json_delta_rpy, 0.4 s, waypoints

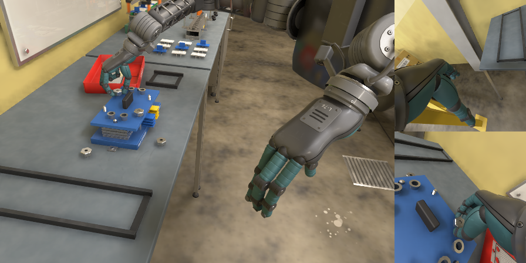R 525 -436 84, -1 1 -100, 96 -28 -1, 22, tips 14 29 124, 24 65 125, 6 65 125, -10 43 56. L 496 235 229, 0 0 -100, -100 0 0, 96, tips 15 12 123, 21 -106 124, 4 -106 125, -12 -107 122. Base. Camera 792 433 533, -46 -69 -56, -85 53 5

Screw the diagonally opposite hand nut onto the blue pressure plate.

{"right": {"position": {"x": -0.4, "y": -1.4, "z": -1.9}, "rotation": {"roll": -0.6, "pitch": 0.3, "yaw": -47.0}, "grip": 0.07, "thumb": {"thumb_x": 3.9, "thumb_y": 18.9, "thumb_z": -6.0}, "index": {"index_x": -1.7, "index_y": -10.2, "index_z": -2.8}, "middle": {"middle_x": -0.5, "middle_y": -8.2, "middle_z": -3.2}, "ring": {"ring_x": 0.0, "ring_y": 1.0, "ring_z": 0.0}}, "left": {"position": {"x": 0.0, "y": 0.3, "z": 0.0}}}
